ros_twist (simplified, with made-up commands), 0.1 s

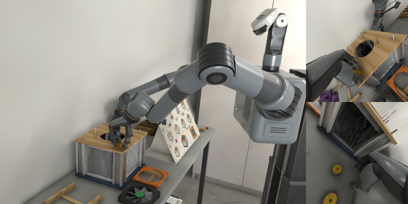R 671 -308 46, 8 -11 -99, 42 90 -7, 43, tips 17 17 124, 26 77 125, 6 77 124, -13 40 67. L 602 26 197, 0 0 -100, -81 59 0, 21, tips 18 -28 124, 25 -64 125, 6 -66 125, -13 -42 57. Base. Camera 502 1084 697, -1 -96 -29, -100 0 6

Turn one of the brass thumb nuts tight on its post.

right_twist: {linear: {x: 0.000, y: 0.000, z: 0.000}, angular: {x: 0.00, y: 0.00, z: 0.00}}
right_gripper: {position: 0.044}
right_thumb: {thumb_x: 0.000, thumb_y: 0.000, thumb_z: 0.000}
right_index: {index_x: 0.000, index_y: 0.000, index_z: 0.000}
right_middle: {middle_x: 0.000, middle_y: 0.000, middle_z: 0.000}
right_ring: {ring_x: 0.000, ring_y: 0.000, ring_z: 0.000}
left_twist: {linear: {x: 0.000, y: 0.000, z: 0.000}, angular: {x: 0.00, y: 0.00, z: 0.00}}
left_gripper: {position: 0.006}
left_thumb: {thumb_x: -0.004, thumb_y: 0.025, thumb_z: 0.009}
left_index: {index_x: 0.000, index_y: 0.000, index_z: 0.000}
left_middle: {middle_x: 0.000, middle_y: -0.016, middle_z: 0.006}
left_ring: {ring_x: -0.002, ring_y: -0.013, ring_z: -0.012}
cmd_vel: {linear: {x: 0.000, y: 0.000}, angular: {z: 0.00}}
